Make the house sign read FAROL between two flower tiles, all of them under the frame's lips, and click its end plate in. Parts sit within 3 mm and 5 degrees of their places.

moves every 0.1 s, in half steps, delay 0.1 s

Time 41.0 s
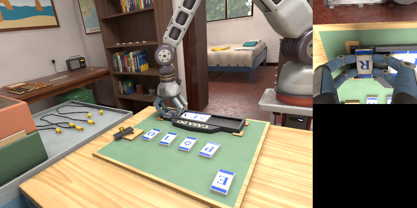C521 R504586439500600500581500441032t518475630i518523630m482523630r482476631e561449435

Rt500499500i500501500m500501500r500499499
Rt500497500i500503500m500503500r500497499
Rt500495500i500504500m500504500r500496499
Rt500497500r500497500
R500498500499500498500i500503500
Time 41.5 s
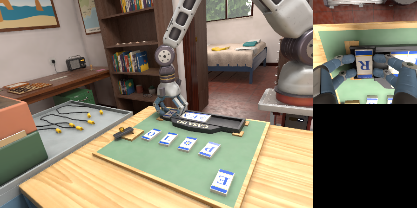C521 R504586439500600500581500441040t518471630i518526630m482527630r482472630e561449435

R500496500494500494500t500501501m500501501r500500501
R500494500490500488500m500501501
R505494497489498483500i500501501
R511496491490498485500
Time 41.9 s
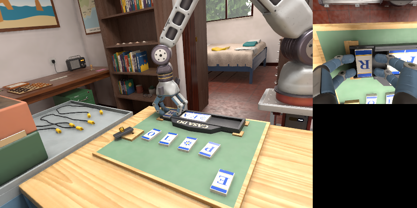C521 R504586439507600495581492442042t518471631i518528630m482528630r482471631e560450436

R522498483494500490500
R534498476
R543498470
R544500469
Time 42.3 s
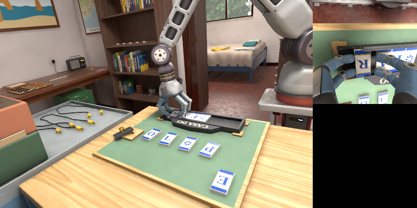C521 R510585435513599491580485442043t518471631i518529631m482529630r482471631e560450436

R541502471
R536500475
R522500483
R511500491
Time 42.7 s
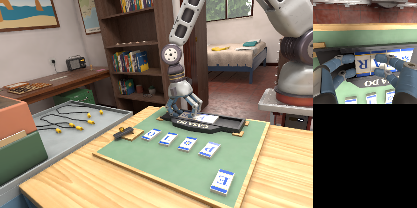C521 R518585429513599492580485442043t518471631i518529631m482529630r482471631e564446433

hold
hold
hold
R500492500
R500484500
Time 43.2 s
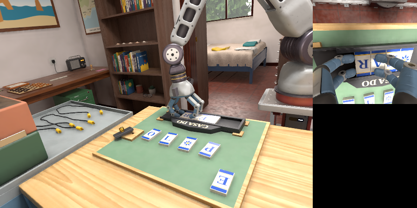C521 R519585428513599491580485442043t518471631i518529631m482529630r482471631e565445432

R499474498497500499500
R494470494
R480472480498500497500
R464480462497502495500
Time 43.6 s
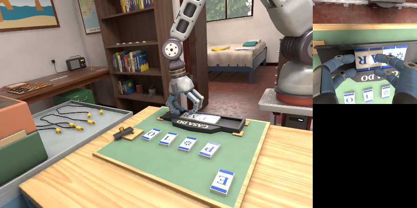C521 R519580428513599490580484442042t518471631i518529631m482529630r482471631e568443432

R442490442496504493500
R428496425494504494500
R421500418494504494500
R418500417494504494500
